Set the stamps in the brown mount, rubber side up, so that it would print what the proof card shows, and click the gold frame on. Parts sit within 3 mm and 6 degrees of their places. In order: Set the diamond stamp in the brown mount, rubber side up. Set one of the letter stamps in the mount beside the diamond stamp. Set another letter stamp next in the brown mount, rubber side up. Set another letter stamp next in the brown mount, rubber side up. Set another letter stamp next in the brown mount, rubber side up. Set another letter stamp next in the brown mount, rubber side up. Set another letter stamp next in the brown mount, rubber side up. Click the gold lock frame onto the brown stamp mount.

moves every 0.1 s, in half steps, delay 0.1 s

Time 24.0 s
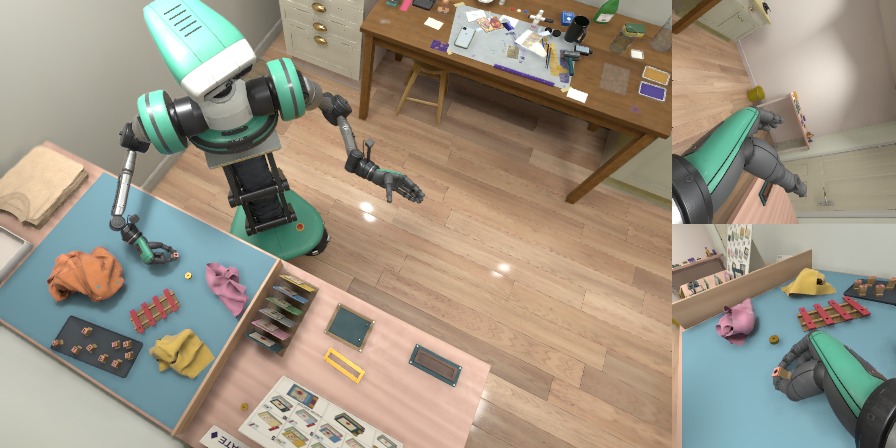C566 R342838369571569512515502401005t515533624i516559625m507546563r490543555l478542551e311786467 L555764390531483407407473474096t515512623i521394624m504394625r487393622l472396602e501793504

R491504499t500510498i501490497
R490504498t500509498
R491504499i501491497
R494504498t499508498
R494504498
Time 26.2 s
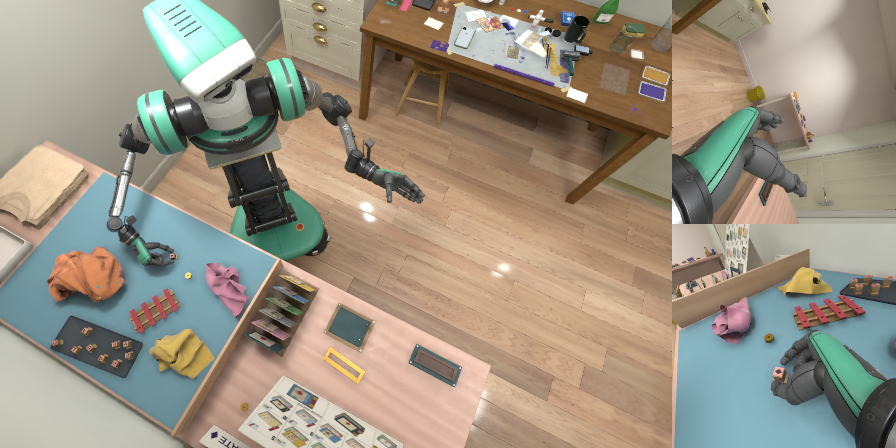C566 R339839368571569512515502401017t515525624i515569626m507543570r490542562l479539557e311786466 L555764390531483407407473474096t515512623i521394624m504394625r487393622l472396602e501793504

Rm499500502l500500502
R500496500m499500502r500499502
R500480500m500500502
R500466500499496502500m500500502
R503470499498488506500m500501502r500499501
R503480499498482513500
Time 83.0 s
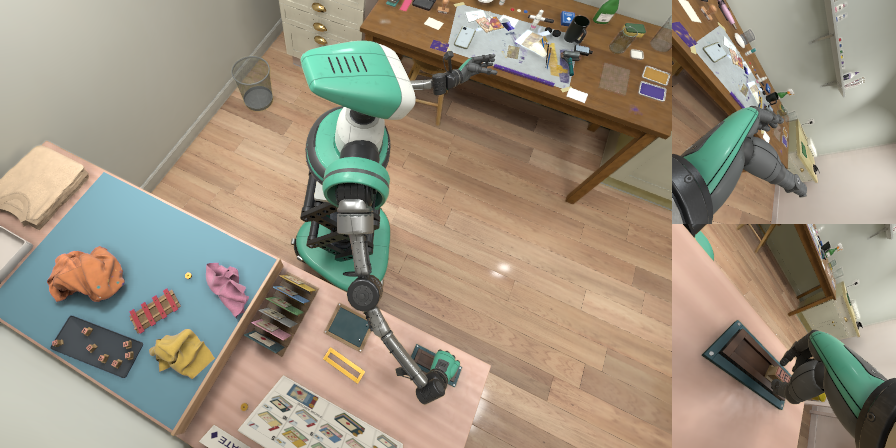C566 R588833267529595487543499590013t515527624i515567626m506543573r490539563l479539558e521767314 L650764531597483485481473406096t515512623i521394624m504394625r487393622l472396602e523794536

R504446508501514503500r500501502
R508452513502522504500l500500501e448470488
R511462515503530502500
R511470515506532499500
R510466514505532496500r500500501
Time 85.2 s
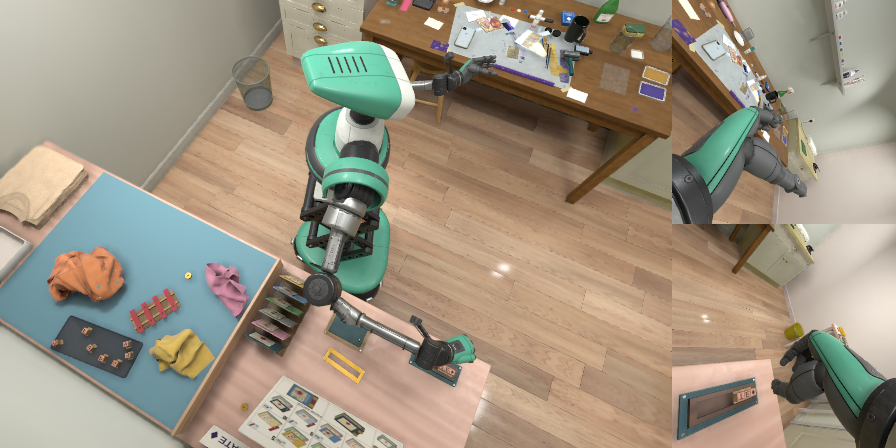C566 R589800275518597481591491540013t515527624i515567626m506543574r490540566l479539560e489760315 L651764529597483483479473406096t515512623i521394624m504394625r487393622l472396602e524794535

B486492461
B484491452
B481489445
B479488438
B477487432
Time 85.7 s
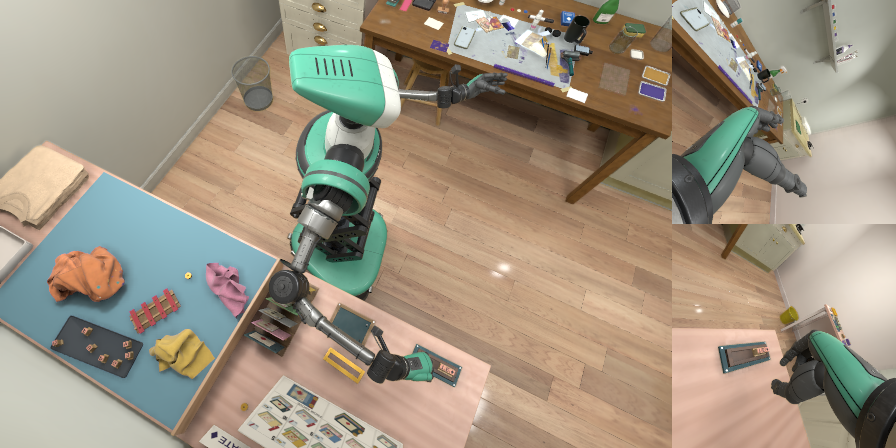C566 R555800262515597479596490526013t515527624i515567626m506543574r490540566l479539560e462760317 L655764504593483469465473410096t515512623i521394624m504394625r487393622l472396602e531794530

B476487427
B474486423
B473485420
B472485417
B471485416
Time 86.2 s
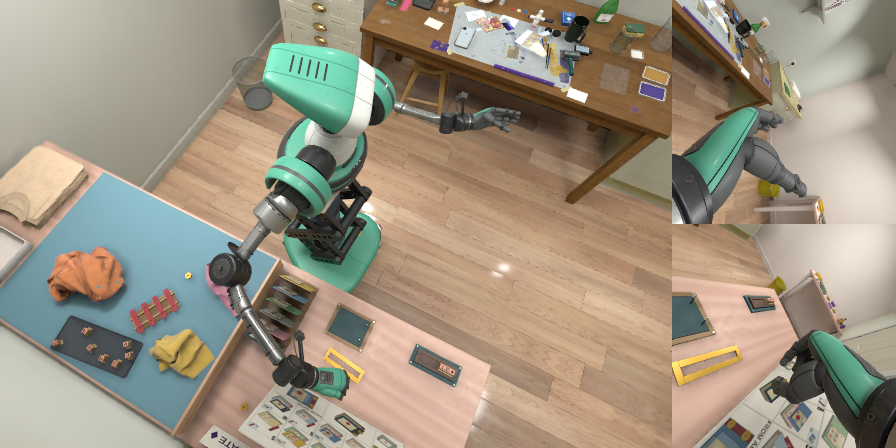C566 R492800253509597476600490499013t515527624i515567626m506543574r490540566l479539560e418761331 L654764459581483445442473423096t515512623i521394624m504394625r487393622l472396602e541794517

B471484416
B472484418
B473485419
B474486422
B475487426
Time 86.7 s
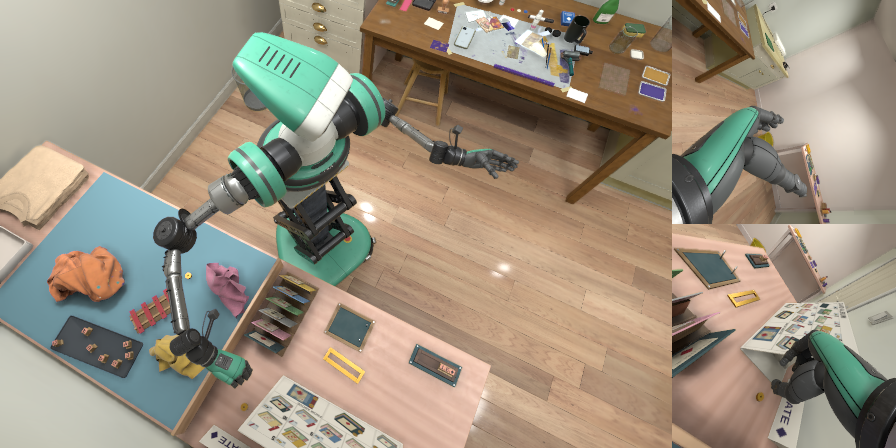C566 R421800264502597474594490469013t515527624i515567626m506543574r490540566l479539560e374761361 L637764411561482423421473444096t515512623i521394624m504394625r487393622l472396602e548794501

B477487432
B479488437
B481489444
B483490451
B487492459
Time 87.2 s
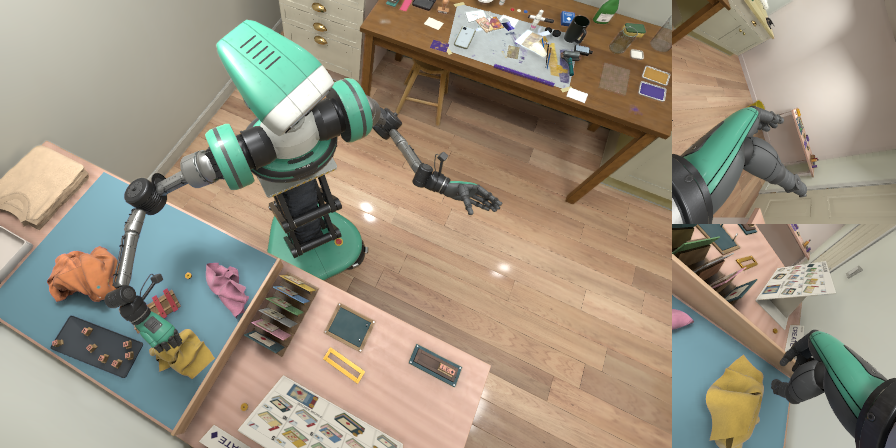C566 R369800288495597474584490447013t515527624i515567626m506543574r490540566l479539560e347761393 L614764378540482410410473465096t515512623i521394624m504394625r487393622l472396602e550794486

B490494467
B492495476
B495497486
hold
hold
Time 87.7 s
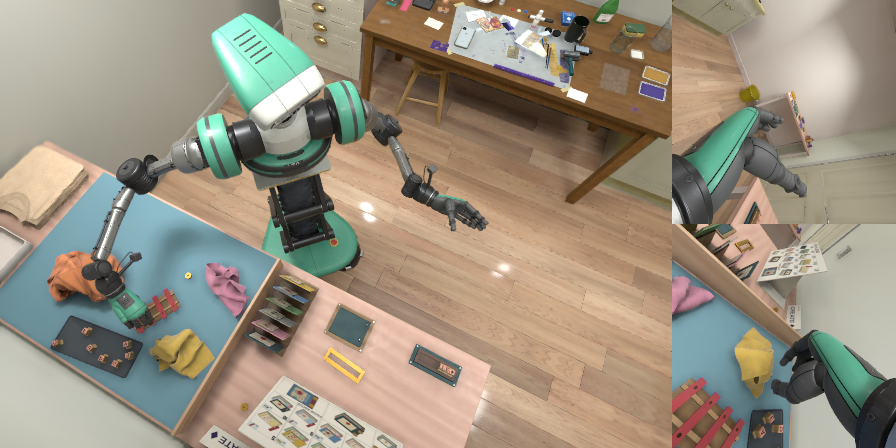C566 R348800303492597475578490438013t515527624i515567626m506543574r490540566l479539560e337761410 L601764365530482406407473475096t515512623i521394624m504394625r487393622l472396602e549794480

hold
hold
hold
R497498501
R494490501500504500500
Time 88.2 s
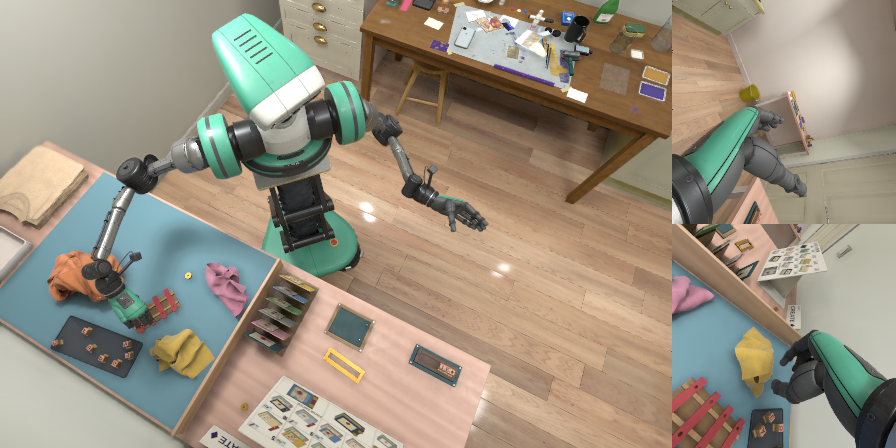C566 R348800302492597475578490438013t515527624i515567626m506543574r490540566l479539560e337761410 L602764364530483406407473476096t515512623i521394624m504394625r487393622l472396602e549794480

R489486502500508500500
R478510504499514497500
R467540499499522494500
R453558487499528494500
R444564476499532494500
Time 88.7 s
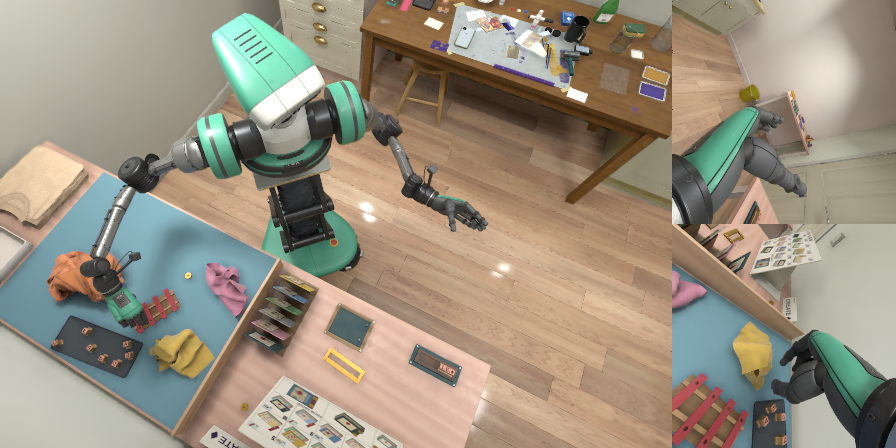C566 R343802303492597476570489430013t515527624i515567626m506543574r490540566l479539560e338762412 L602764365530483406407473476096t515512623i521394624m504394625r487393622l472396602e549794480

R441564466499534494500
R440562461499534494500e502494465
R435558460498534496500e504492456
R433554460497534498500
R437542464495530497500
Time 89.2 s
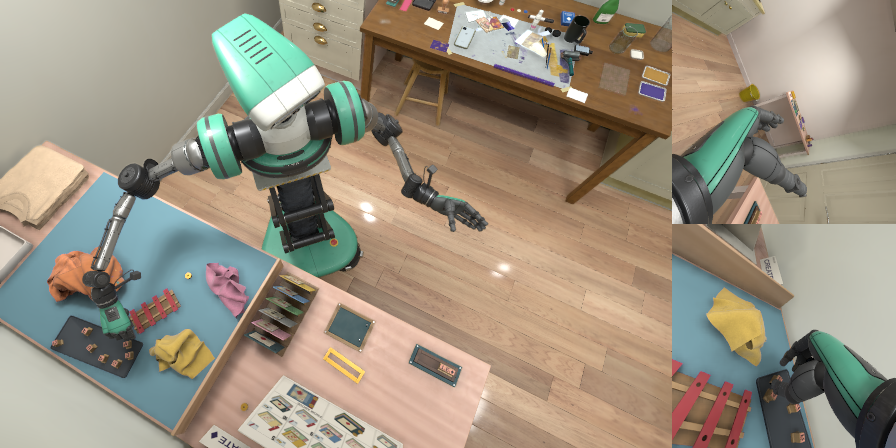C566 R327819294490597479546486412013t515527624i515567626m506543574r490540566l479539560e339762404 L602764365530483406407473475096t515512623i521394624m504394625r487393622l472396602e549794480

R449536472498526496500
R467534482498518499500
R484534489498510499500
R493524495
hold
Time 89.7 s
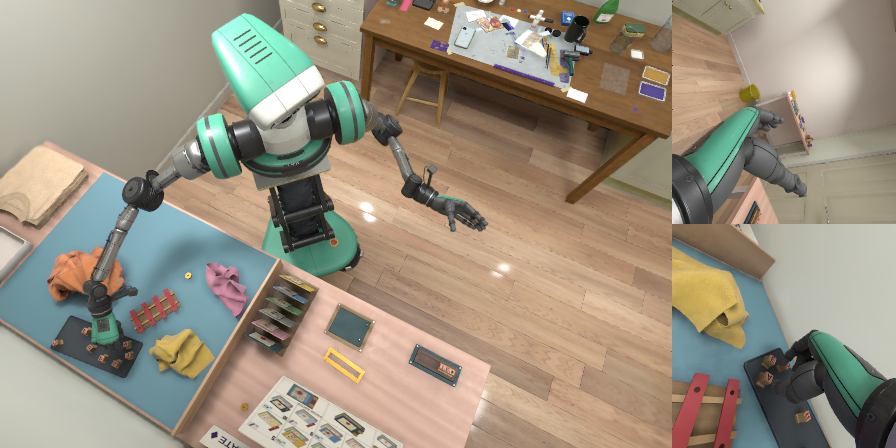C566 R316829288488597479527483405013t515527624i515567626m506543574r490540566l479539560e343766395 L602764365530483406407473476096t515512623i521394624m504394625r487393622l472396602e549794480

hold
hold
hold
hold
R500514500501498503500
R497528501
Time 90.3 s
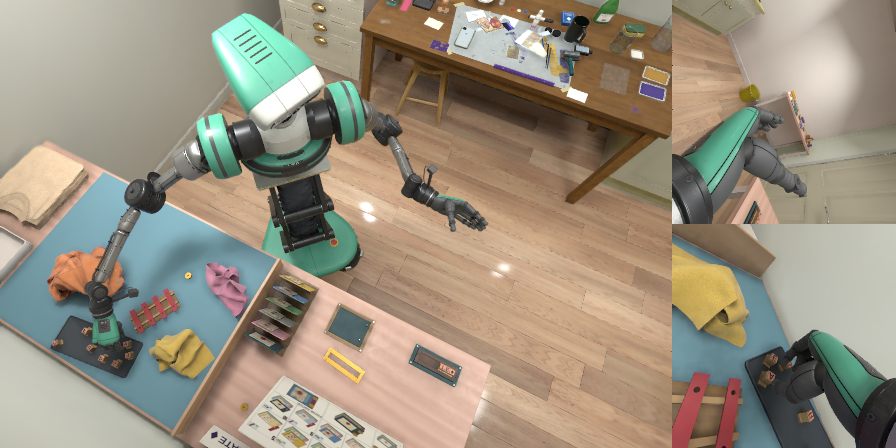C566 R316830288488597479527483405013t515527624i515567626m506543574r490540566l479539560e344767394 L602764365530483406407473476096t515512623i521394624m504394625r487393622l472396602e549794480

R498534499500498500500
R500528500t500503500i500496500
R502522501t500505500i500494500
R500512500i500494500
Rt499504500i500493500
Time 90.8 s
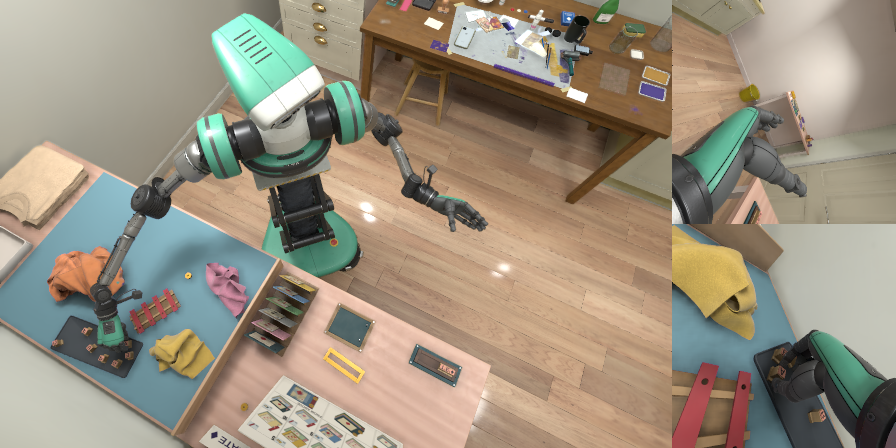C566 R315838288488597479528483406008t516530624i516563626m506543574r490540566l479539560e348771391 L602764365530483406407473476096t515512623i521394624m504394625r487393622l472396602e549794480

Rt500504500i501493500
Rt500504499i501494498
Rt501511496i502489495m500500498r500501498l500500498
R498492499t502517494i503484493m500500497r500500497l501500497
R500480500t502518494m500500497r500500497
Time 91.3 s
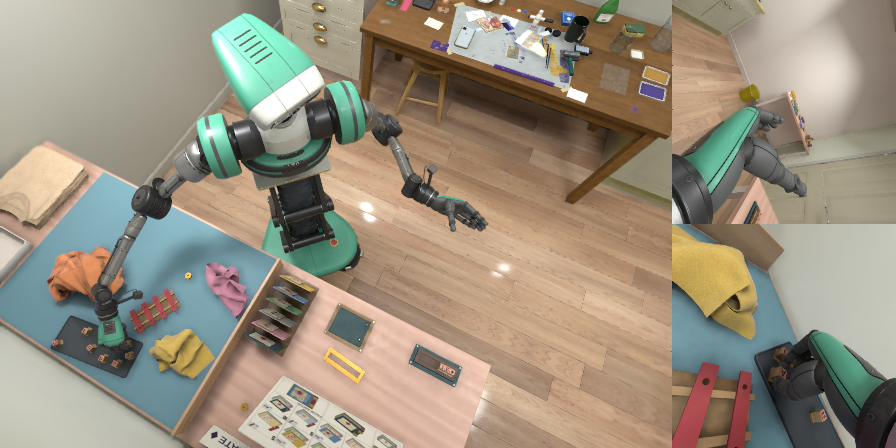C566 R315838288488597479528483406005t515532624i516559625m506544573r490540565l479539559e348771391 L602764365530483406407473476096t515512623i521394624m504394625r487393622l472396602e549794480

R500462500i502484494m500500497r500500497l501501497
R500452500m500500497r500500497
R500464500m500500497r500500497l500500498
Rm500500497r500500497l500500498
hold
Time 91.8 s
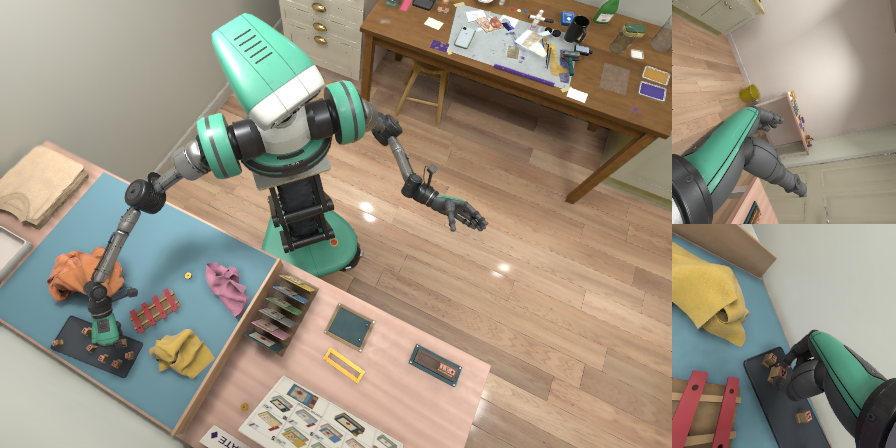C566 R315830288488597479528483406004t515532624i516559625m506544568r490540560l479540555e344767394 L602764365530482406407473476096t515512623i521394624m504394625r487393622l472396602e549794480

Rm500500497r500501497l500501498
R502496501
R505482503500498500500m500500497l500501498e489482509
R510468507500494500500m500501498r499501499
R522462513502486501500
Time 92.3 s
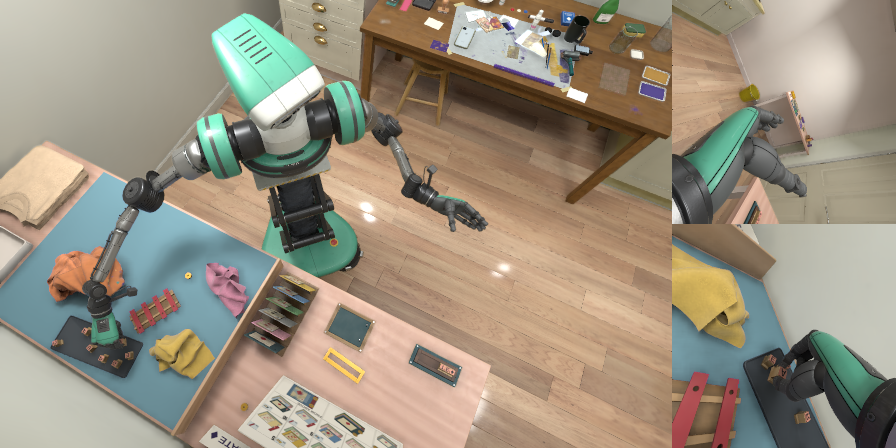C566 R316827288488597479529483406004t515532624i516559625m506544564r491541557l479541552e343766395 L602764365530483406407473476096t515512623i521394624m504394625r487393622l472396602e549794480

R537466521503478499500
R546466525503472499500m500500499r500502499l500501500
R551468528503468499500
R553464529500466500500
R553460529500466500500
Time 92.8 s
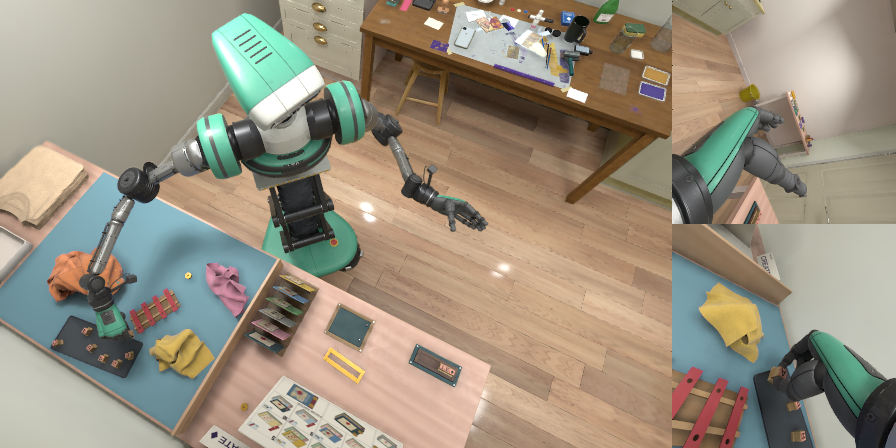C566 R327818294493597478550485415005t515532624i516559625m506545563r490543556l478542551e340762402 L602764365530483406407473476096t515512623i521394624m504394625r487393622l472396602e549794480

R555460533501466498500
R560462537501464498500
R565464543500464500500e498506528
R567466544500466500500e498504528
R559468541503468499500e498500520
